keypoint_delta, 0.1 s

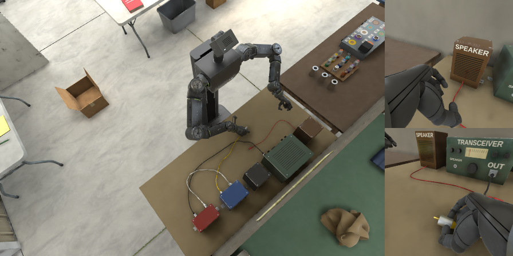R 242 1665 726, 40 79 46, 76 0 -65, 5, tips 15 26 90, 16 51 92, 5 37 54, -8 33 48, -18 34 44. L 521 1563 817, -8 70 -70, -99 0 12, 20, tips 14 -17 90, 14 -62 92, 5 -36 63, -9 -34 55, -18 -33 50. Base. Camera 1674, -9 91 41, 99 10 0

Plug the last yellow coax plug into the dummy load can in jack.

R496479492508498495498499501t501510495i501490494m500501499r500501499l500501499 L500500500495500500504500499t500500500i500499499m500500500r500500500l501500500
